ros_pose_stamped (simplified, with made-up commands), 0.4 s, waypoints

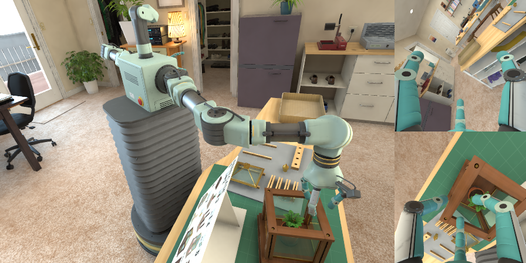R 96 -822 199, -1 -8 -100, -65 76 -6, 54, tips 0 -35 146, 30 17 146, -30 18 147. L 420 325 334, 57 -81 -13, -79 -50 -36, 142, tips 0 82 147, 71 -41 147, -71 -41 147. Base. Camera -418 -973 740, 49 69 -52, 79 -61 -7
right_pose: {position: {x: 0.0958, y: -0.8215, z: 0.1993}, orientation: {x: 0.343, y: -0.938, z: 0.036, w: 0.017}}
right_gripper: {position: 0.0541}
right_thumb: {thumb_x: 0.0000, thumb_y: -0.0353, thumb_z: 0.1464}
right_index: {index_x: 0.0299, index_y: 0.0175, index_z: 0.1464}
right_middle: {middle_x: -0.0304, middle_y: 0.0175, middle_z: 0.1467}
left_pose: {position: {x: 0.4197, y: 0.3249, z: 0.3344}, orientation: {x: 0.593, y: -0.462, z: 0.631, w: 0.191}}
left_gripper: {position: 0.1421}
left_thumb: {thumb_x: 0.0000, thumb_y: 0.0820, thumb_z: 0.1466}
left_index: {index_x: 0.0711, index_y: -0.0411, index_z: 0.1465}
left_middle: {middle_x: -0.0711, middle_y: -0.0410, middle_z: 0.1465}
base: {forward: 0.0000, left: 0.0000, turn_left: 0.000}

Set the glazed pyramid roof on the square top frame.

right_pose: {position: {x: 0.1368, y: -0.7623, z: 0.2193}, orientation: {x: 0.454, y: -0.879, z: 0.137, w: 0.049}}
right_gripper: {position: 0.0537}
right_thumb: {thumb_x: 0.0000, thumb_y: -0.0353, thumb_z: 0.1465}
right_index: {index_x: 0.0296, index_y: 0.0175, index_z: 0.1457}
right_middle: {middle_x: -0.0304, middle_y: 0.0174, middle_z: 0.1468}
left_pose: {position: {x: 0.4194, y: 0.3256, z: 0.3343}, orientation: {x: 0.593, y: -0.462, z: 0.632, w: 0.191}}
